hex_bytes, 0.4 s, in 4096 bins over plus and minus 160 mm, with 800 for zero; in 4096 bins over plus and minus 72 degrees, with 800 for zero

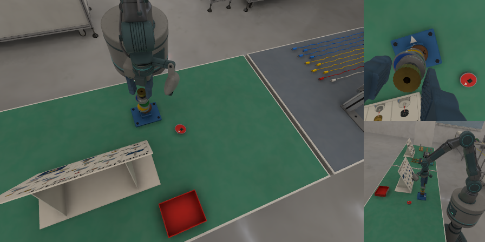R -90 575 420, 0 100 1, 98 0 -21, 45. Base. Camera 746, 6 88 47, 100 -7 0

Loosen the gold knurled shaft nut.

72D797808800803DB5809800800800
